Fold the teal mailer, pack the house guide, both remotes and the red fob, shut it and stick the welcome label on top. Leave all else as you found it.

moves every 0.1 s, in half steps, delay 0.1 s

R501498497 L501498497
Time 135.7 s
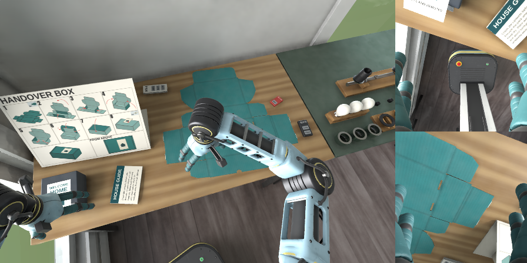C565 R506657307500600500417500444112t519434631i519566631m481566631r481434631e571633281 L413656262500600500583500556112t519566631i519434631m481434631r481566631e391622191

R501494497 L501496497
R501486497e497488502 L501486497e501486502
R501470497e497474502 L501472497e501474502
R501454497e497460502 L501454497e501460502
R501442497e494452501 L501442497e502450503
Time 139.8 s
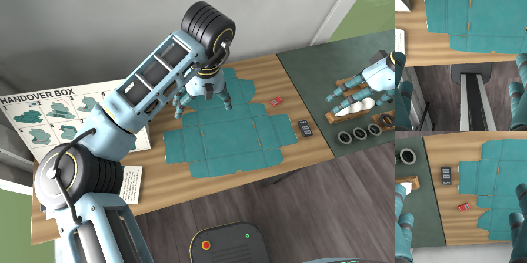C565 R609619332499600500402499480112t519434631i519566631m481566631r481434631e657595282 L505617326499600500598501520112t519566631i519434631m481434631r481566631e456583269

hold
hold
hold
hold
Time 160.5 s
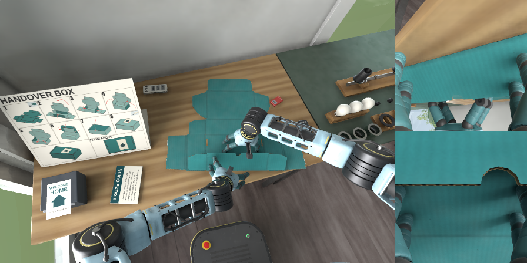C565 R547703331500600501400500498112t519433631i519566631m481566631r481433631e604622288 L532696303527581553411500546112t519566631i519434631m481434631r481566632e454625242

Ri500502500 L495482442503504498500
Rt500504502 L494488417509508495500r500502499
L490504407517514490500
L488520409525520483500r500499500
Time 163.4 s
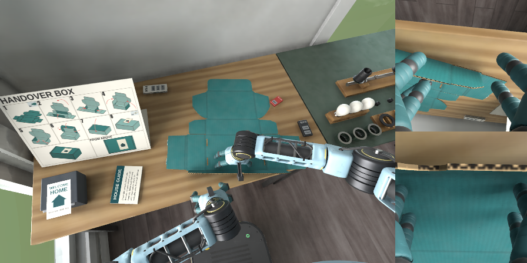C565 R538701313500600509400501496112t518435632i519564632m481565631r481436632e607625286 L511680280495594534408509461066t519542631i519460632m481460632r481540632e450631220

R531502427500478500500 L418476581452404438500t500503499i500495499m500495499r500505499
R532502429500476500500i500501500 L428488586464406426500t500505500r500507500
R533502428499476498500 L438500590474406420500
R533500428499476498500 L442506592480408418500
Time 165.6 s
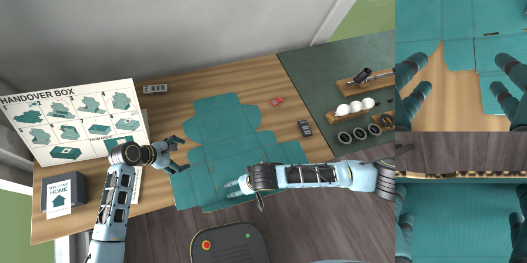C565 R547702290497600509404500472112t519434631i519566631m481566631r481435631e623628281 L488679312562574526522515404070t519543631i519457631m481457631r481543631e454634222

R501506497519502505500 L484528566514444454500
R502506496520502506500 L480536583518428442500
R501506497520500506500 L479542588519422439500
R502506499520500506500 L481546587518426442500
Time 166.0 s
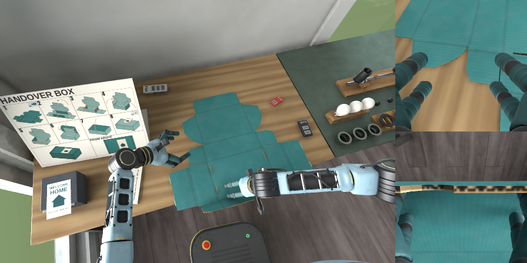C565 R547702290495598518404500473112t519434631i519566631m481566631r481435631e624629280 L486683323568555549552512415070t519543631i519457631m481457631r481543631e460638222

R502508499522500505500 L485552582514440454500
R502508499522502505500 L492558575511456468500
R502510499522502505500 L500564566506472482500
R500510500520502506500 L506562555
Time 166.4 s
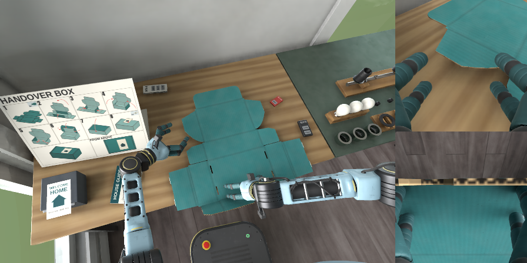C565 R547703290492595529404500473112t519434631i519566631m481566631r481435631e625630278 L483691337560533573577501436070t519543631i519457631m481457631r481543631e472641229

L506544536
R501504502508500502500t499501501
Ri500499501
Rr500499500
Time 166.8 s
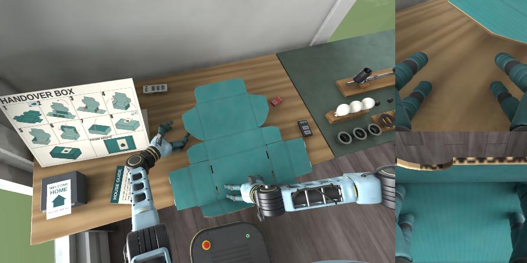C565 R547704290490593535404500473112t519433631i519567631m481566631r481434631e626631277 L483697343558532575580500439070t519543631i519457631m481457631r481543631e476637242

L502500499
hold
L514498503
L535498511
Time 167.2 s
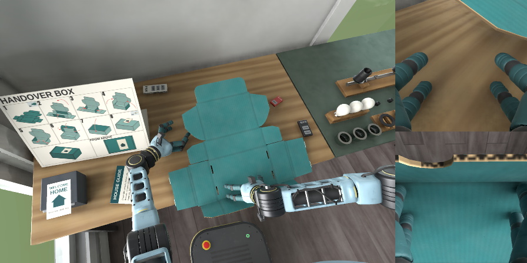C565 R547704290490593536404500473112t519434631i519567631m481566631r481433631e626631277 L483697343557532576580500440070t519543631i519457631m481457631r481543631e476637242

Ri500498501 L557496521
L571494527
Rt500501500 L574494529
L575494527
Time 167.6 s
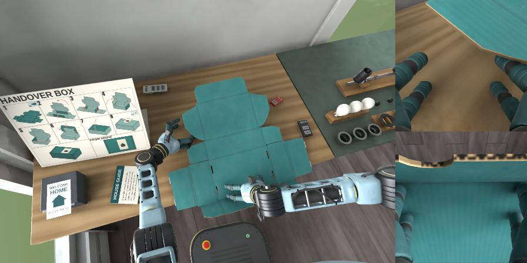C565 R547704290490593536404500473112t519434631i519567631m481566631r481433631e626631277 L492697347557532576580500440070t519543631i519457631m481457631r481543631e479638243

R508496505503500501500i500498500r500501500 L562496521
R521486511504500500500m500499500 L541496513
R535476519507500500500i500498500e535480511
R541466522511500503500i500500499
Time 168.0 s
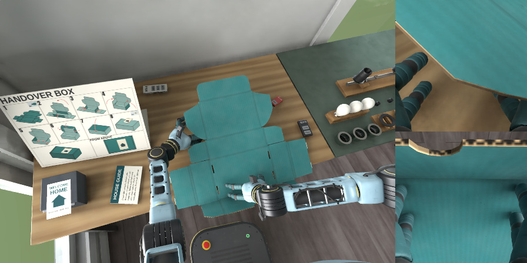C565 R549703292490592537404500473112t519435631i519565631m481566631r481434631e627631277 L501697350557532576580500440070t519543631i519457631m481457631r481543631e484638245

R536466527525502506500t500499500i500501500
R520470540548502513500
R504484545562500516500i500501500m500501500
R495502541564500517500 L499498498
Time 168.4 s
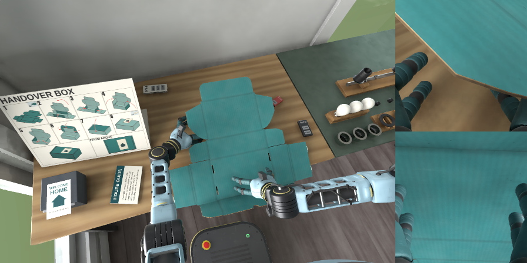C565 R554698297487585551404501474112t519434631i519566631m481565631r481435631e633628277 L501697350557532576580500440070t519543631i519457631m481457631r481543631e484638245

R493522530551498514500
R493538516531498509500
R497540507 L503482493498510501500
L511452487495528503500
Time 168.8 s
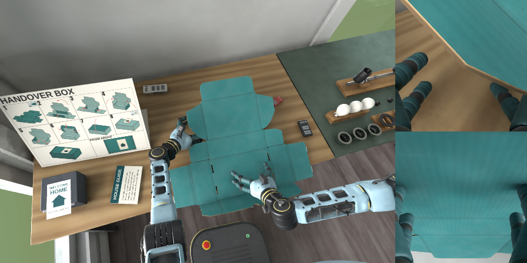C565 R553699302480569570404500473112t518433631i519567630m481566631r481435631e633631274 L501696350557532576580500440070t519543631i519457631m481457631r481543631e484638245

Rt501502501 L519426477493546507500t500500499
Rt502503501 L530410461489560509500
Rt503504501 L537412438487566510500
Ri500500501 L543422417490562511500
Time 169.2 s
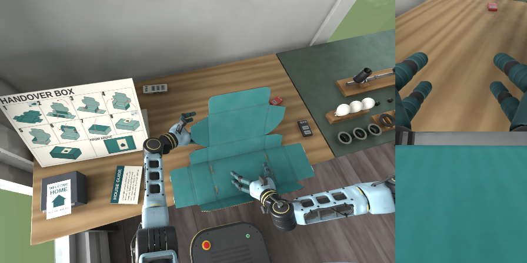C565 R553700302479567571404498474112t516431630i519566631m481567631r481435631e632631273 L505685345572537559563501422069t519542631i519457631m481457631r481543631e479638243

Rt504505502 L543438398493550507500
R501522502502500496500t504505502i500499501 L542460385495532503500t500502500
Rt504505502 L538482378498518501500
R499522503t505506502i500498501 L536502375
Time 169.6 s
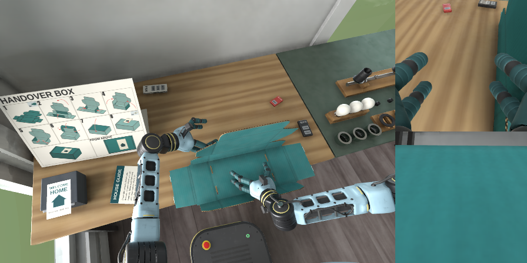C565 R553700302479567572404499473112t516432630i519567631m481567631r481435631e633631273 L512676329582543538542500409070t519543630i519457631m481457631r481542632e473640235

L533518381499504498500t500500501e489516387
L528530396
Rt505507502i500497501 L520530425r500502499
Rt506507503 L511522456
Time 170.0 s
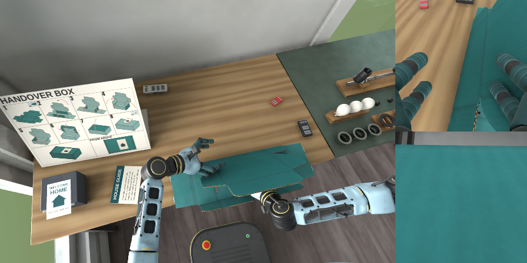C565 R553700302479566572404499473112t517432630i519567631m481567631r481435631e632631273 L517678310582543536540501408070t519544631i519457631m481457631r481541631e471643217

L501504497
Rt506508503i500496502 L491484536r500504499
L480474575r500505500
L471472609
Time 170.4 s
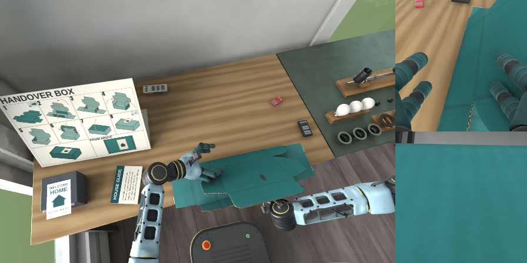C565 R553700302479566572404500473112t518432630i519567631m481567631r481435631e632631273 L518678310583542536540500408070t519544631i519457631m481457631r481543630e471643214

Rt505509503i500495502 L463484631500496500500
L457502641502490499500
L456522630502480496500
Rt506509503i500494502 L459534609502472496500r500499500
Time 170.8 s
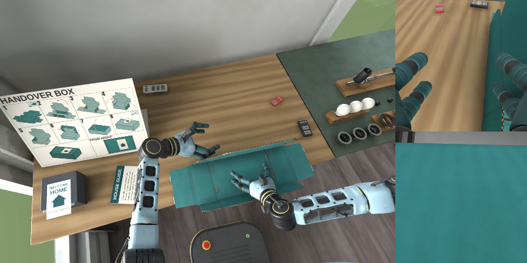C565 R553700302480566572404500473112t518433630i519568631m481567631r481435631e632631273 L512676329583542538542500409070t519543631i519457631m481457631r481545631e472641232

R500518500496502498500t506510503 L450534575502470496500
R501506494488500496500 L431528537502476499500
R504496491479502492500 L402520504502482499500r500499500
R503486486471502492500i500493503e507482519 L375514480503488501500r500498500
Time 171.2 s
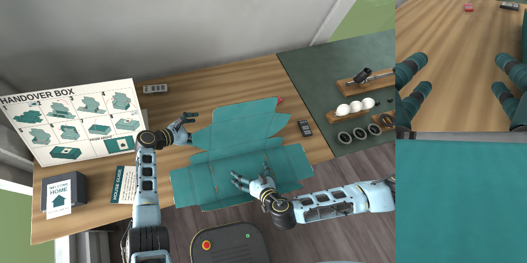C565 R553700303481569570404501473112t519434631i519568630m481567631r481435631e632631273 L503681341578539549553499415070t519543631i519457631m481457631r481545631e474637243

R504484483464502491500t504508503i500493503e506478525 L375506457507502512500
R502486485457502491500t503505502i500497501 L398498433515524528500
R503492489453502489500t497497499i500502499 L433492414522546547500
R503498493449500486500t495493498i500504498 L466488399528566560500
